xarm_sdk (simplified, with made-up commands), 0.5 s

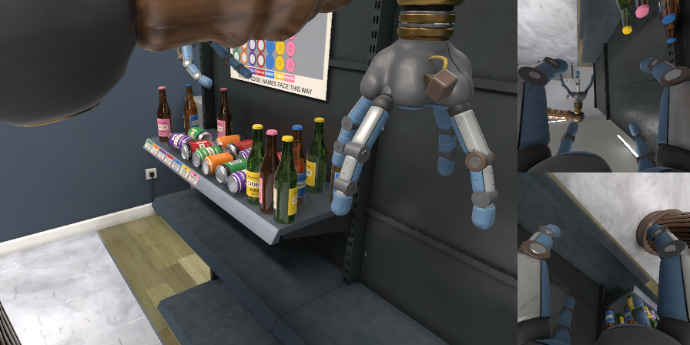R 504 -646 298, 0 0 -100, 0 100 0, 195, tips 0 -110 179, 109 0 179, 0 109 179, -109 0 179. L 547 -163 429, 27 -84 -47, 60 53 -60, 173, tips 0 97 179, 96 0 179, 0 -96 179, -96 0 179. Base. Camera 81 -921 502, 53 76 -38, 82 -57 1
right.set_servo_cartesian([503.8, -646.1, 298.4, 179.9, -0.1, -180.0])
right.set_gripper_position(850)
right.move_thumb(0.0, -109.6, 178.9)
right.move_index(109.4, 0.0, 179.0)
right.move_middle(0.0, 109.4, 179.0)
right.move_ring(-109.4, 0.0, 179.0)
left.set_servo_cartesian([547.1, -163.4, 429.1, -128.1, 40.7, 171.0])
left.set_gripper_position(752)
left.move_thumb(0.0, 96.8, 179.1)
left.move_index(95.6, 0.0, 179.1)
left.move_middle(0.0, -95.6, 179.1)
left.move_ring(-95.6, 0.0, 179.1)
base.move(0.0, 0.0, 0.0)

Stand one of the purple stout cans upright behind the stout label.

right.set_servo_cartesian([503.2, -646.0, 298.8, 180.0, -0.1, -180.0])
left.set_servo_cartesian([564.0, -67.7, 428.2, -139.2, 35.9, 163.9])
left.set_gripper_position(611)
left.move_thumb(0.0, 83.3, 179.2)
left.move_index(74.5, 0.0, 179.1)
left.move_middle(0.0, -74.5, 179.1)
left.move_ring(-74.5, 0.0, 179.1)
base.move(0.0, 0.2, 0.0)
